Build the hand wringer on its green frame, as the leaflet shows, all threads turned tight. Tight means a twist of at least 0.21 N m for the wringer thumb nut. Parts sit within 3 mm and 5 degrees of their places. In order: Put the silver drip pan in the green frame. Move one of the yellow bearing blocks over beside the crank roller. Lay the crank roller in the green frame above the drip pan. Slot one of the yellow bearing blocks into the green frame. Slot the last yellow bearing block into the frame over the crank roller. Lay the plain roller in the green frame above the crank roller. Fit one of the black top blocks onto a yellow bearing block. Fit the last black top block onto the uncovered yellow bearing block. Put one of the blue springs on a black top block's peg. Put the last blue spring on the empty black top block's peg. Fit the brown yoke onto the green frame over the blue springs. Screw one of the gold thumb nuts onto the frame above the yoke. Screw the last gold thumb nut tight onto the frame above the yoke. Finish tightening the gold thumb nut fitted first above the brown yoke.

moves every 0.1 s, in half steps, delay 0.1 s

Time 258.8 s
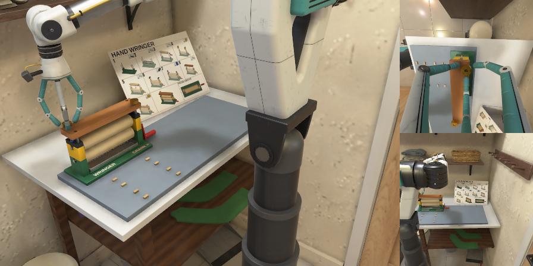C529 R399624491500600500461500592039t500474699i522513700m478513699e486527512

R500498496500358500500e499508496
R501498497500358500500
R501498497500358500500
R501498497500358500500
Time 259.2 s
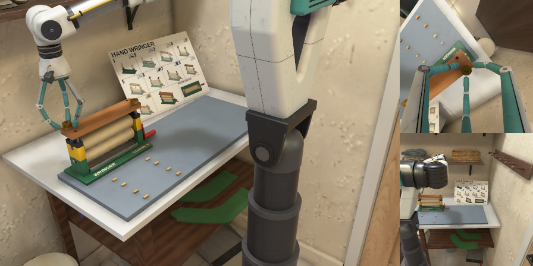C529 R399624491500600500403500524039t500474699i522513700m478513699e486528512

R501498497500358500500e499510498
R501498497500358500500
R501498497500358500500e499502496
R501496497500358500500
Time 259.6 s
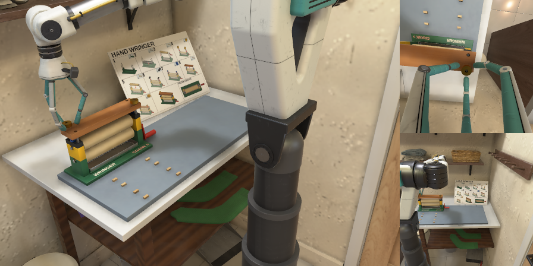C529 R399624491500600499416500445039t500474699i522513700m478513699e487530512

R501498497501358502500
R500498496501358502500e500510500
R500498496500360500500
R501498497500360500500e496504495
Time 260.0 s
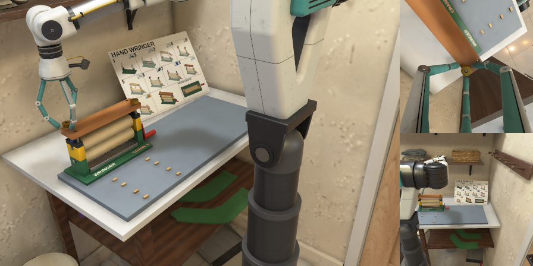C529 R399624491500600500483500401039t500474699i522513700m478513699e487531513

R501498497500358500500
R501498497501358502500
R501498497501358502500t500505500i495497500m504498500e497504499
R501498497502358499500t500510500i491494500m509495500
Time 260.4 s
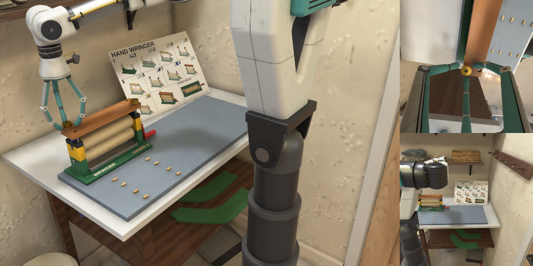C529 R399624491500600499560500420039t500474699i522513700m478513699e487531513

R501498497502358499500t500502500i496497499m504498500
R500496496500358500500t500508498i489493496m511494497e499504496
R501498497500382500500t500499500i497498500m500501500
R501498497500426500500t500506499i493496498m507497498
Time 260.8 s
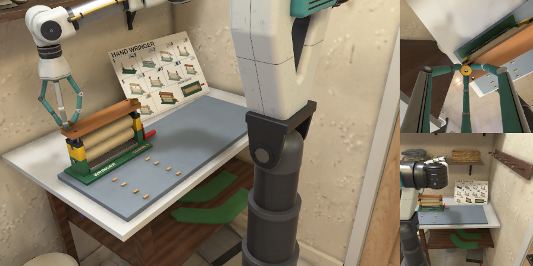C529 R399624491500600500599500489023t500481699i515509699m484508699e487532513

R501498497500490500500t500511497i486490495m516493495
R500498496500554500500t500516495i481487492m522488492e499498496
R499498496501600502500t500510497i488490495m514492495
R499498498501624502500i487491495m511491495
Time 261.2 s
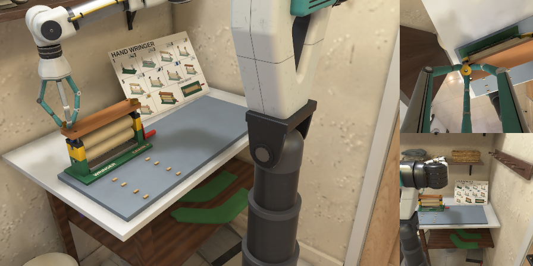C529 R399624491500600500600500491021t500482699i514509699m487509699e487532513

R499498498500632500500m511490495e496498495
R499498498500634500500t500511497i484490494m513488495
R499496498500636500500t500513496i483489493m516487493
R499496498500636500500t500515495i481488492m518486492e499498498
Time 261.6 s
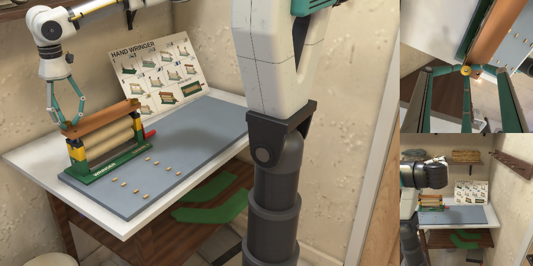C529 R399625491500600500567500425021t500482699i514509699m486509699e487531513

R500496500500636500500
R502496499500636500500
R502496499500636500500i481487492e497494497
R502496499500636500500
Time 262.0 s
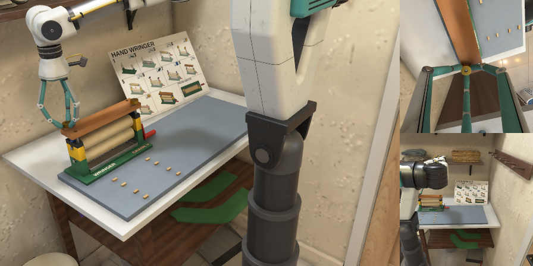C529 R399625491500600500494500400021t500482698i513509699m486509699e487531513

R502496499500634500500
R502496499500636500500e493494494
R502496499499636498500
R504496499499636498500
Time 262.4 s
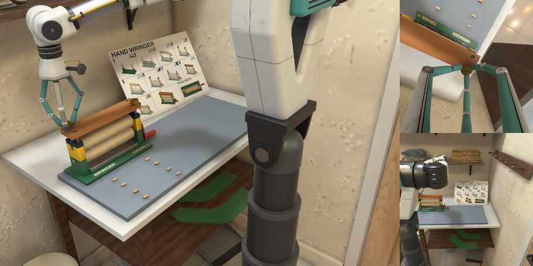C529 R399625491500600500426499433021t500482698i514509699m486509699e487530513

R503496497500636500500m517485492
R503496497502636499500e498496494
R503496497502636499500
R503496497500634500500e493490492
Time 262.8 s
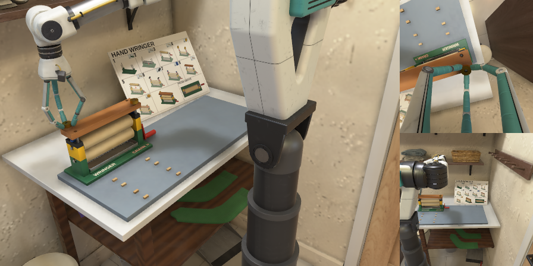C529 R399625491500600500400500505021t500482698i513509699m486509699e487529513

R503496497500634500500
R503496497500634500500
R503496497500636500500e495494493
R502496495500636500500
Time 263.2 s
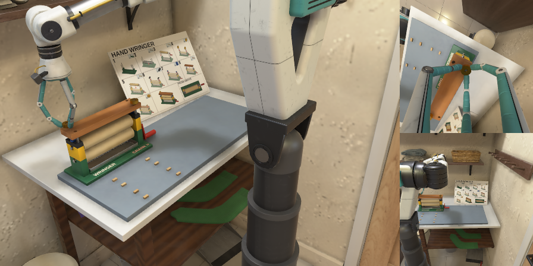C529 R399625491500600500426500567021t500482698i513509699m486509699e486528512

R502496495500636500500
R502496495500636500500e495490491
R502496495500636500500
R502496495500636500500
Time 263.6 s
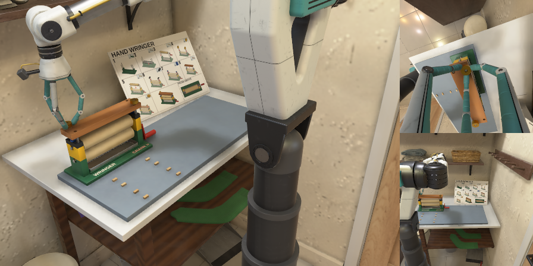C529 R399625492500600500505500600021t500482698i513509699m486508699e486527512

R500496496500612500500
R500496496500570500500
hold
Ri482486491m517485492
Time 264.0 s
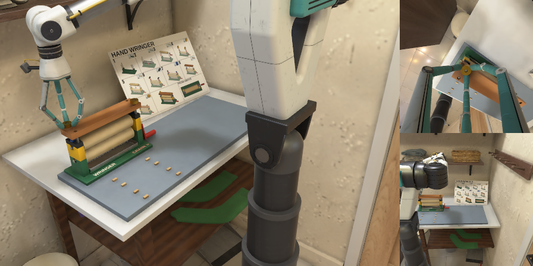C529 R399625491500600500558500581021t500482698i513509699m486509699e486525511

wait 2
Rt500511497i486489494m513488495
Rt500504499i495496498m504496498
Rt500499500i501500500m499500500
Rt500499500i501501500m499501500
Rt500498500i501500500m499501500
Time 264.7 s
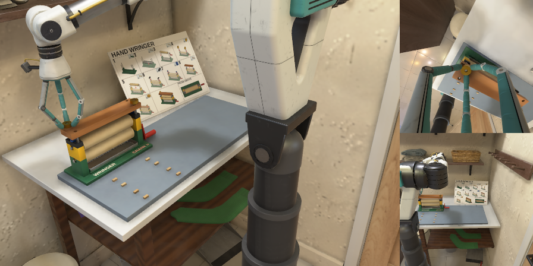C529 R399625491500600500560500580023t500481699i514510699m484509699e486525511

Rt500498500i502500500m498500500
Rt500494500i506503500m494502500
Ri507503500m495503500
hold
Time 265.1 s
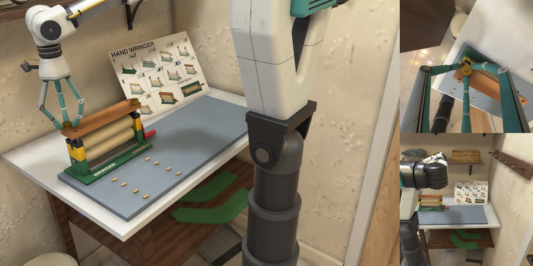C529 R399624491500600500560500580034t500476699i519512699m480511699e486525511

hold
R501498497500498500500m499500500
R501498497500484500500
R501500497500464500500t500499501e502502499
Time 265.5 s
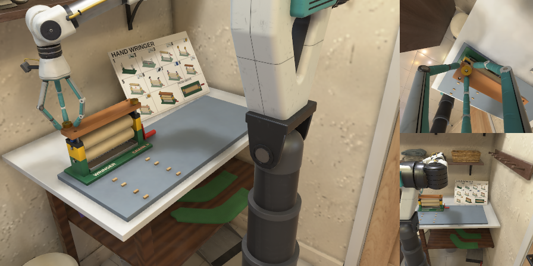C529 R399624491500600500560500580039t500474699i523514699m478513699e486525511

R501500497500428500500
R501498497500396500500
R501498497500372500500e499508498
R501498497501362502500
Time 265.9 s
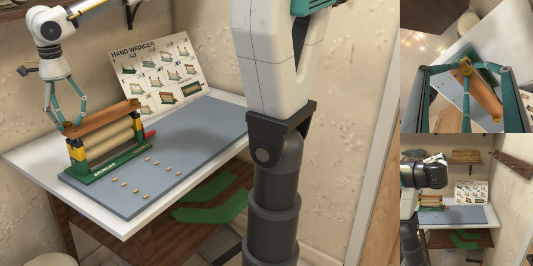C529 R399625491500600500529500596040t500473700i523514699m477513699e486526511

R501498497501360502500
R501498497500358500500
R501498497500358500500e500514500
R500498496500358500500
